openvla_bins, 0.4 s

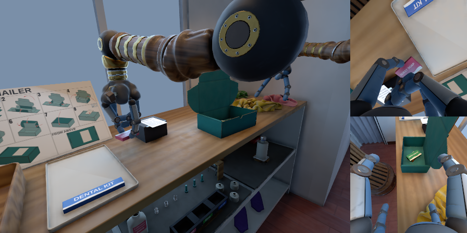R 482 -157 847, -58 80 -17, 5 24 97, 195, tips 0 -110 178, 110 0 179, 0 109 179, -109 0 179. L -172 52 567, 5 95 30, -63 27 -73, 0, tips 0 -34 116, 30 0 180, 0 7 145, -30 1 180. Base. Camera 305, -6 -95 -30

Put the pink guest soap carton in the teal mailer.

128 128 128 128 128 128 255 128 128 128 128 128 128 128 128 128 128 128 128 201 110 147 128 118 125 0 128 128 128 128 128 128 128 128 128 128 128 128 128 128 128
